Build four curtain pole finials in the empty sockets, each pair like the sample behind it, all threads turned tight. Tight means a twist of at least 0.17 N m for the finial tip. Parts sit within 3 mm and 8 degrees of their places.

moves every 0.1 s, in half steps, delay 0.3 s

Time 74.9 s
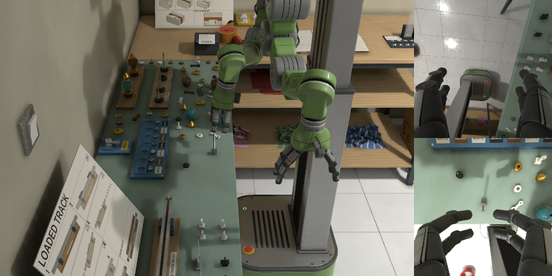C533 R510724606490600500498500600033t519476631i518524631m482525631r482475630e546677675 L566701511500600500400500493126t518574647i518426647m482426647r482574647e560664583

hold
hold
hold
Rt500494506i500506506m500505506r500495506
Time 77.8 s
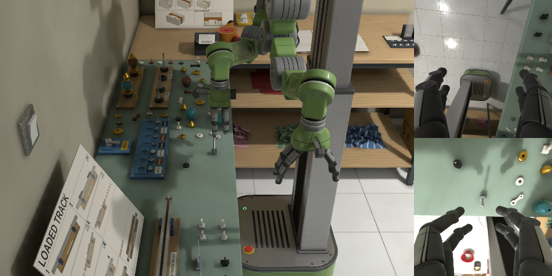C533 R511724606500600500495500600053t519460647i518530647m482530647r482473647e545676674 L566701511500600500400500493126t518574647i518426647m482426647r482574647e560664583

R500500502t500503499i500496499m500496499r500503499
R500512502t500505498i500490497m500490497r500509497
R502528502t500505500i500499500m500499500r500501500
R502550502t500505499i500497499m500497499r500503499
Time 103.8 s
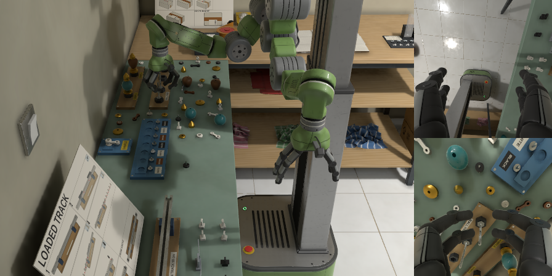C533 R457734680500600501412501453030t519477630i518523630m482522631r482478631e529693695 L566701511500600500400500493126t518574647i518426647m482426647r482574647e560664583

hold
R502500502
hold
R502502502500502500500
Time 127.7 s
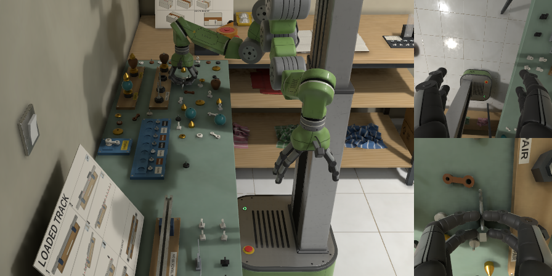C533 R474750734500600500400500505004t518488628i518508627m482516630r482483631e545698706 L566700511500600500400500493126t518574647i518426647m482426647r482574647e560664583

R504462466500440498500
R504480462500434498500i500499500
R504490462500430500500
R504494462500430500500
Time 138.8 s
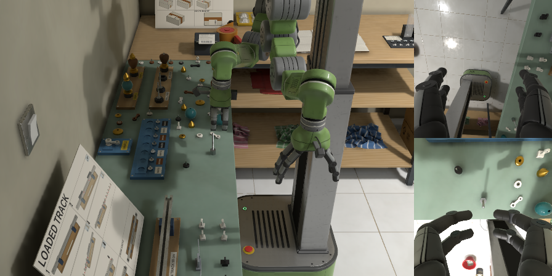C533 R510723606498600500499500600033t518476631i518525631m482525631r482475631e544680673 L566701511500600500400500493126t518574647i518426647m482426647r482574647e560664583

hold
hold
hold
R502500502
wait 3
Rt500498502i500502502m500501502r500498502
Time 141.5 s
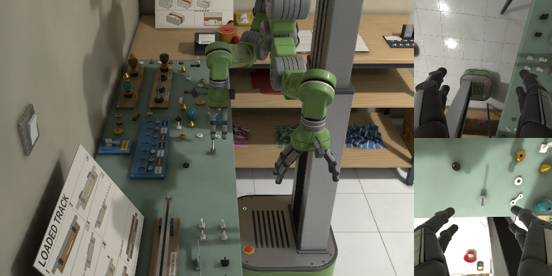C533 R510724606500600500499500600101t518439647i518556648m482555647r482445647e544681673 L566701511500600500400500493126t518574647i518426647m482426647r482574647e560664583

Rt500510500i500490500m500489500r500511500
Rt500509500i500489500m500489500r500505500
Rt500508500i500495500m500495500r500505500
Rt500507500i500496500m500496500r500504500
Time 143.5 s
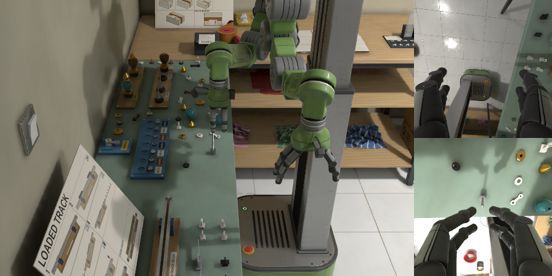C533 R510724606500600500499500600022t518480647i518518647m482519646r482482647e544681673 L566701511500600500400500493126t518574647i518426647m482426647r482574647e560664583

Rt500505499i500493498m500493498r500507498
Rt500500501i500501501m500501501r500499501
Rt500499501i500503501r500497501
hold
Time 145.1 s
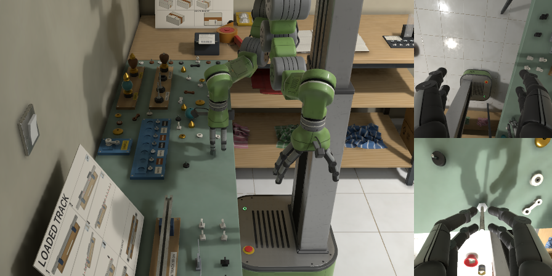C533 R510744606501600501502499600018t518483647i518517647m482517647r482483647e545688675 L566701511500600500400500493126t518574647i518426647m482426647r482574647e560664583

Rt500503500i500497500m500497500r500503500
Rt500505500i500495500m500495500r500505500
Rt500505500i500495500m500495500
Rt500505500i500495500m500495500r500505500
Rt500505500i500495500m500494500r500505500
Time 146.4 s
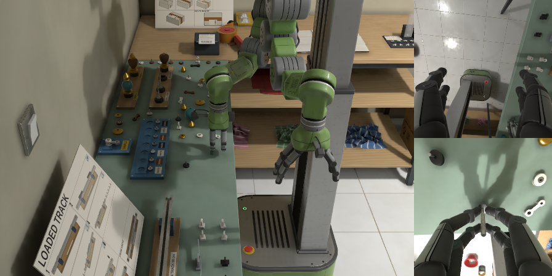C533 R510745606500600500502500600006t518490647i518512648m482506647r482493646e545688675 L566701511500600500400500493126t518574647i518426647m482426647r482574647e560664583

R500494502
R500490502
R500482502
R502478502
hold
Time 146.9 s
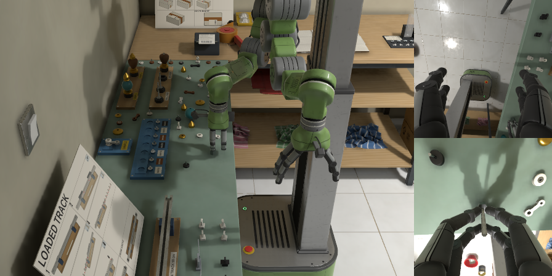C533 R510744606500600500502500600005t518490647i518512648m482505646r482494646e545688675 L566701511500600500400500493126t518574647i518426647m482426647r482574647e560664583

R502494502
hold
hold
R496486514
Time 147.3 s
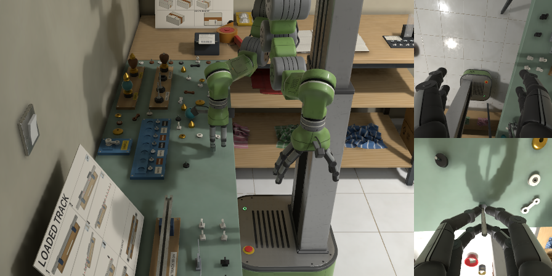C533 R510741607500600500502500600005t518490647i518512648m482505646r482494646e545687675 L566701511500600500400500493126t518574647i518426647m482426647r482574647e560664583

R490472530500502502500
R479462558500506502500
R471460582500508500500
R465466598500510498500
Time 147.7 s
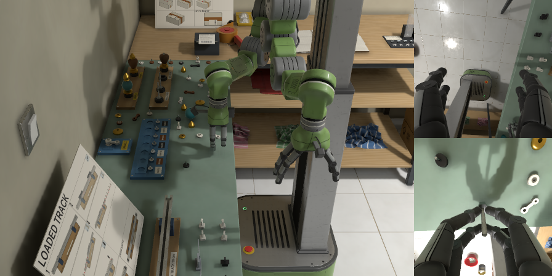C533 R510740607500600500501500600005t518490647i518512648m482505646r482494646e545687675 L566701511500600500400500493126t518574647i518426647m482426647r482574647e560664583

R461476606502510500500
R461486610502510500500
R461494610502510500500
R459498610502510500500
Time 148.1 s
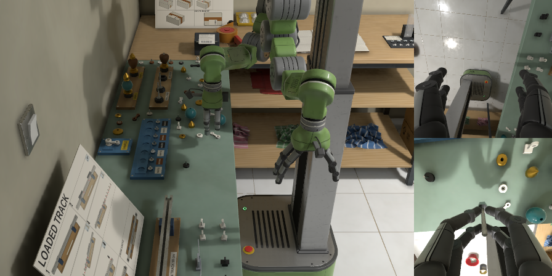C533 R503732625500600499508501600005t518491647i518512648m482505646r482494646e548686688 L566701511500600500400500493126t518574647i518426647m482426647r482574647e560663583

R459498610502510500500
R459500612502510500500
R459500612502510500500e516502520
R459500612502512500500
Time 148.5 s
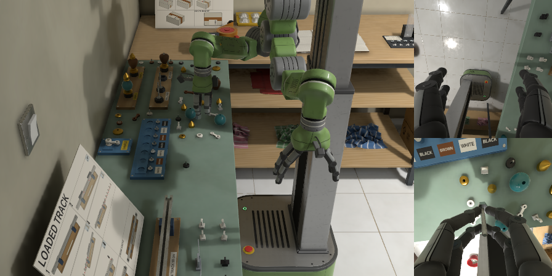C533 R495730648500600499515501599005t518491647i518512648m482505646r482494646e552686697 L566701511500600500400500493126t518574647i518426647m482426647r482574647e560664583

R459500612502512500500
R459502612502510502500
R461504612502510502500
R459502612502510500500
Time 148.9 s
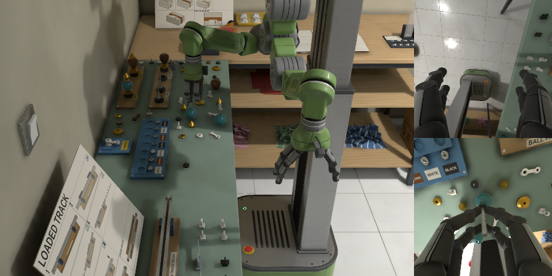C533 R487730667501600499522501598005t518491647i518512648m482505646r482494646e555686700 L566701511500600500400500493126t518574647i518426647m482426647r482574647e560664583

R459500612502510500500
R459500612502510500500
R459502612504510502500
R457502612502510502500
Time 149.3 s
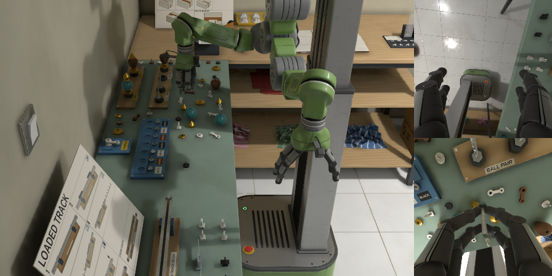C533 R478730693501600499530501596005t518491647i518512648m482505646r482494646e551685701 L566701511500600500400500493126t518574647i518426647m482426647r482574647e560664583

R459502612502512500500
R461504608502512500500
R463504602502510502500
R471502580502506502500
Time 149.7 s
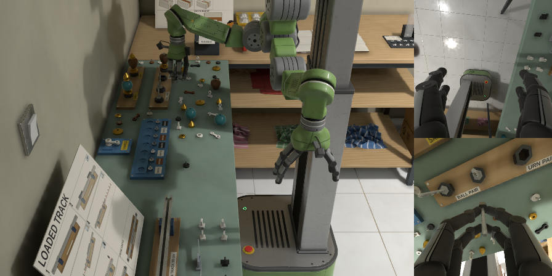C533 R469731716500600499537501593005t518491647i518512648m482505646r482494646e542683705 L566701511500600500400500493126t518574647i518426647m482426647r482574647e560664583

R479500556502504500500
R492500528502502500500
hold
R502498502
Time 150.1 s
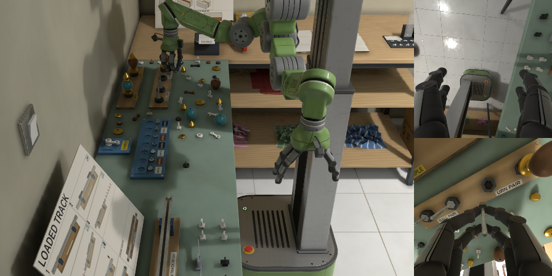C533 R462732734500600500542500591005t518491647i518512648m482505646r482494646e533682710 L566700511500600500400500493126t518574647i518426647m482426647r482574647e560664583

hold
hold
hold
R500500500
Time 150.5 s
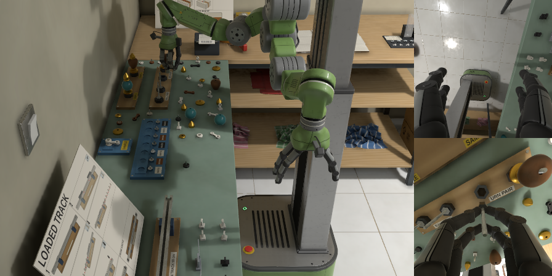C533 R462732736501600500543500590005t518491647i518512648m482505646r482494646e533682711 L566701511500600500400500493126t518574647i518426647m482426647r482574647e560664583

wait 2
R502498500
hold
R502498500
R496502502500504500500
R484508506500510500500
R474514510500514500500
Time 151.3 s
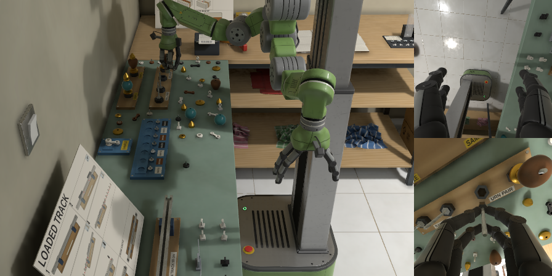C533 R461732736500600500543499590005t518491647i518512648m482505646r482494646e533682710 L566700511500600500400500493126t518574647i518426647m482426647r482574647e560664583

R472520510500514502500
R480522508500510502500
R492522504
R500518502500502500500
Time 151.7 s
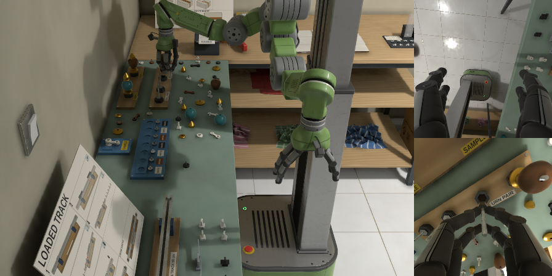C533 R457735738500600500550499586005t518491647i518512648m482505646r482494646e528682712 L566700511500600500400500493126t518574647i518426647m482426647r482574647e560664583

R504516500
R504510500
R502504500500500502500
hold
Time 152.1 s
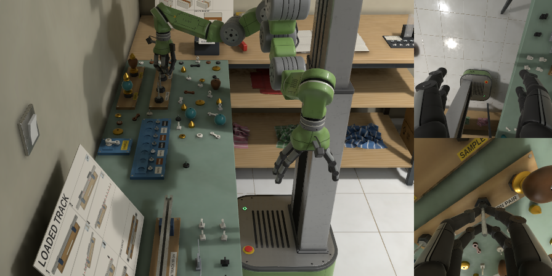C533 R455739738501600500553499585005t518491647i518512648m482505646r482494646e527683712 L566700511500600500400500493126t518574647i518426647m482426647r482574647e560664583

hold
Rt500511495r500510495
Rt500508496i500487494m500493496r500507496
Rt500502498i500494497m500500499r500500499
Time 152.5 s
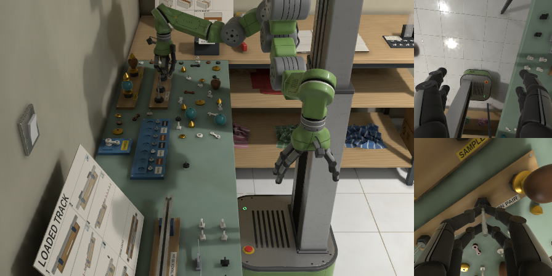C533 R455739738500600501553500585006t518491647i518512648m482506646r482494645e528683712 L566701511500600500400500493126t518574647i518426647m482426647r482574647e560664583

Rt500499500i500498499m500505501r500495501
Rt500498500i500499499m500505501
hold
R502502500
R502508500i500498499
R502514500t501498501
R502518500
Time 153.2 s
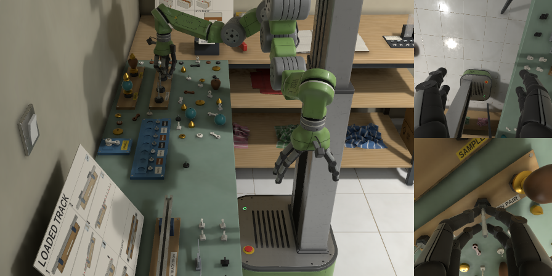C533 R455739738500600500553500585006t518490646i518512647m482511647r482490646e528683712 L566700511500600500400500493126t518574647i518426647m482426647r482574647e560664583

R502524500t501498501
R502524500i500498500
R504524500
R504528500i500497500
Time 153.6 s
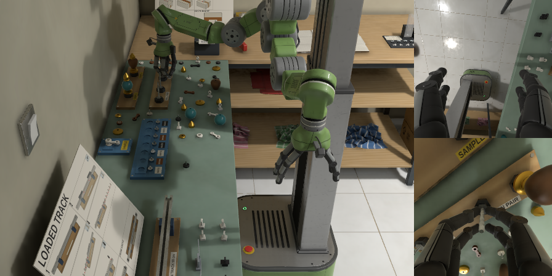C533 R455741738499600501553500585007t519489646i518512646m482511647r482489646e528684712 L566701511500600500400500493126t518574647i518426647m482426647r482574647e560664583

R502532500t500498501
R502536500
R502540500t500497502
R502540500t500500501i500497500m500496499r500504499
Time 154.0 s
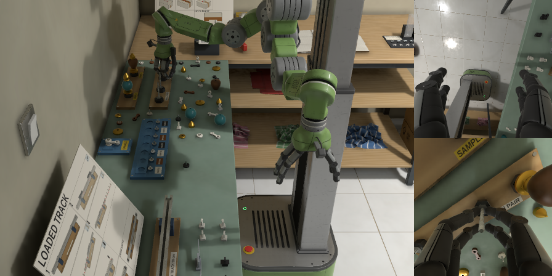C533 R455742738498600501553500585007t519489646i518512646m482511647r482489646e528685712 L567701510500600500400500493126t518574647i518426647m482426647r482574647e560664583

R502536500t500502500i500494499m500494498r500506498
R502512502t500501500i500496499m500496498r500503498
R502490502t500497501i500499501m500503500r500497500
R502484502t500495501i500502501m500507501r500492501
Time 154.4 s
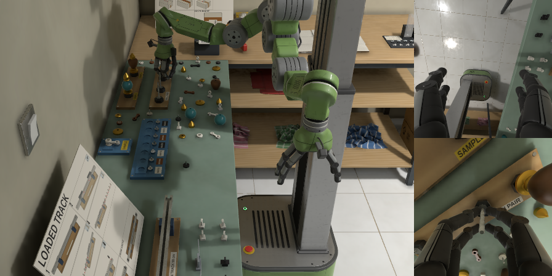C533 R455742738497600502553500585007t519490645i518513645m482508646r482492646e528685712 L567701510499600500400499493126t518574647i518426647m482426647r482574647e560664583

Ri500503501m500507502
Rm500505501r500495501
R504496498
hold
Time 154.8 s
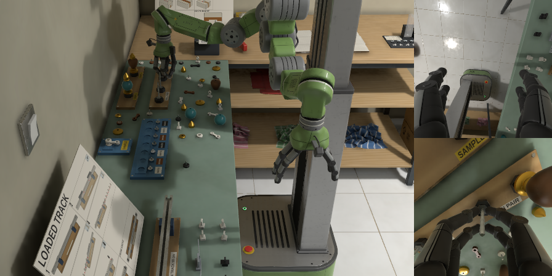C533 R455741739500600500553500585012t519486646i518513646m482512646r482487646e528684712 L565700511500600500400500493126t518574647i518426647m482426647r482574647e560664583

hold
R500484502t500495500i500506500m500506500r500494500
R500464502t500489500i500511500m500511500r500488500
R502440500t500484500i500516500m500516500r500484500
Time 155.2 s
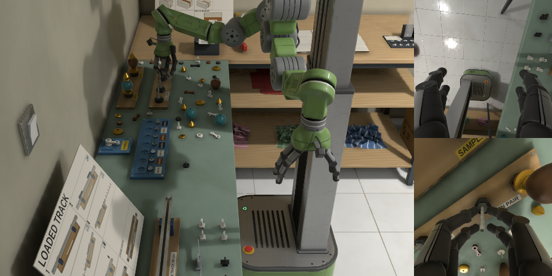C533 R456740738500600500553500585014t519485646i518515647m482515647r482485646e528684712 L566700511500600500400500493126t518574647i518426647m482426647r482574647e560664583

R504428500t500487500i500514500m500514500r500486500
R502434500t500492500
R502454500
R500476500
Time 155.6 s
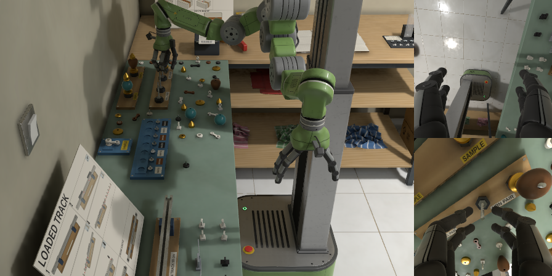C533 R455730738499600500553500585042t519470647i518528647m482528647r482471646e527680712 L566700511500600500400500493126t518574647i518426647m482426647r482574647e560664583

hold
hold
R502500502
hold
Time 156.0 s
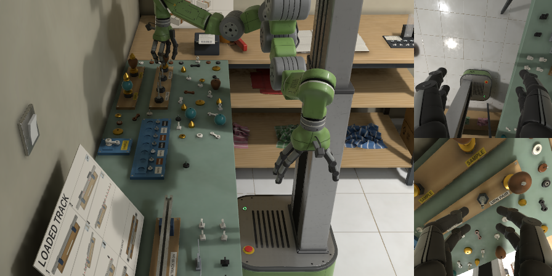C533 R455723738500600500553500585050t519467647i518533647m482533647r482467646e526677713 L566700511500600500400500493126t518574647i518426647m482426647r482574647e560664583

hold
R504500502
hold
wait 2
Rt500498501i500502501m500502501r500498501
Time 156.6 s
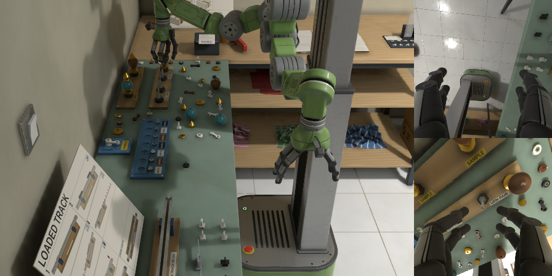C533 R456723738500600500553500585050t519467647i518533647m482533647r482467646e526677713 L566700511500600500400500493126t518574647i518426647m482426647r482574647e560664583

Rt500488503i500512503m500512503r500488503
Rt500475503i500527503m500527503r500474503
Rt500464500i500535500m500535500r500465500
Rt500473498i500530497m500530497r500470497
Rt500483497m500518496
Rt500492498r500492498
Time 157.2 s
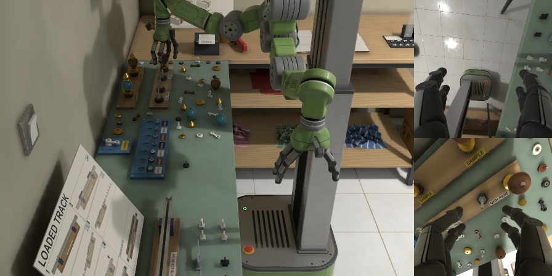C533 R456723738500600500553500585096t519444650i518556650m482556650r482445650e526677713 L566700511500600500400500493126t518574647i518426647m482426647r482574647e560664583

Rt500495498
Rt500498500
R510496506500502500500t500511500i500495500m500495500r500506500
R526490514500504500500t500513500i500490500m500489500r500512500
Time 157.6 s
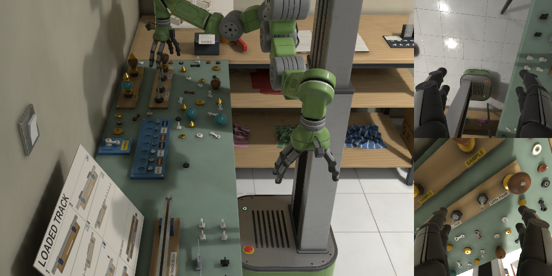C533 R456723738500600500553500585126t519425647i518573647m482573647r482426647e526677713 L566700511500600500400500493126t518574647i518426647m482426647r482574647e560664583

R548490528500508500500i500489500m500488500r500511500
R570496543500512500500t500508499i500490499m500489499r500511499
R586508553500516500500t500506500i500490500m500489500r500511500
R593520557500518498500t500506500i500490500m500488500r500511500
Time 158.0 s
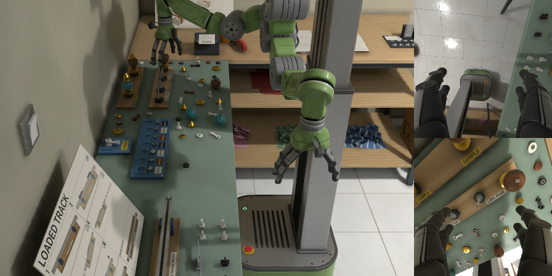C533 R460722741500600500555500583111t519437647i518564647m482564647r482436647e530678713 L566700511500600500400500493126t518574647i518426647m482426647r482574647e560664583

R593530559500518498500t500505500i500489500m500488500r500512500
R591536559500516498500t500506500i500489500m500488498r500512498
R591538557500516498500t500507500i500489497m500488493r500512494
R591538557500516498500t500508500i500489491m500487487r500512488
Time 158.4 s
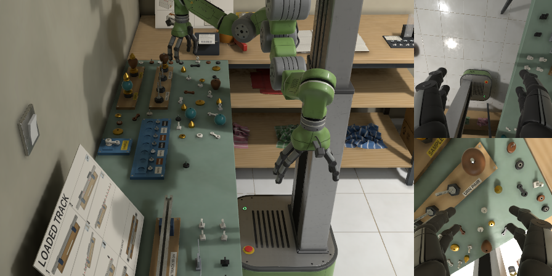C533 R476725751500600500564500577094t519444647i518554647m482552647r482447647e539680712 L566700511500600500400500493126t518574647i518426647m482426647r482574647e560664583

R589536557502516500500t500508499i500488486m500488486r500512486
R587536555502516500500t500509495i500489486m500489490r500511489
R574532547502514498500t500509491i500489491m500491495r500510494
R556524535500510498500t500510488i500495496m500497498r500503498
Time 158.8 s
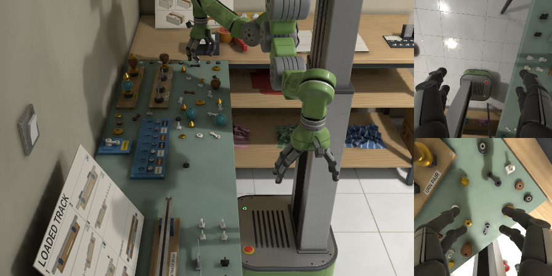C533 R498733765500600500573500568068t519453647i518537639m482534635r482465636e550684710 L566700511500600500400500493126t518574647i518426647m482426647r482574647e560664583

R532514520500506498500t500511488i500497499m500497500r500504500
R514506508t500510492i500497500r500502500
R504500502502500500500t500508496i500497500
Rt500499503m500498499r500502499
